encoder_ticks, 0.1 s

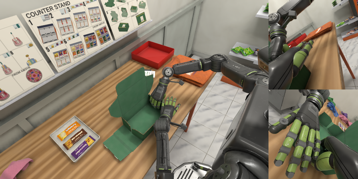R joints 74 41 -88 84 115 -59 -65, 480 -117 29, 0 5 -100, -9 99 5, 5, tips 18 44 123, 21 66 125, 4 63 124, -13 61 121, -27 63 109. L joints 24 16 -49 106 52 -49 -15, 385 -111 14, 6 -45 -89, -37 82 -44, 29, tips 55 -104 74, 26 -143 96, 4 -153 102, -18 -146 97, -41 -126 80. Torso joints 380. Base. Camera 155 459 816, 49 -53 -70, -77 -64 -6
2894,2515,1046,2999,3360,1378,1304,5,18,44,123,21,66,125,4,63,124,-13,61,121,-27,63,109,2324,2231,1493,3258,2637,1492,1874,29,55,-104,74,26,-143,96,4,-153,102,-18,-146,97,-41,-126,80,380,0,0,2048

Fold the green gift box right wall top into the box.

2894,2515,1047,3001,3359,1376,1306,15,17,35,123,21,72,125,4,70,124,-13,67,121,-27,70,109,2342,2228,1499,3261,2653,1443,1916,30,55,-104,75,26,-144,96,5,-154,102,-18,-144,98,-41,-118,89,379,0,0,2048
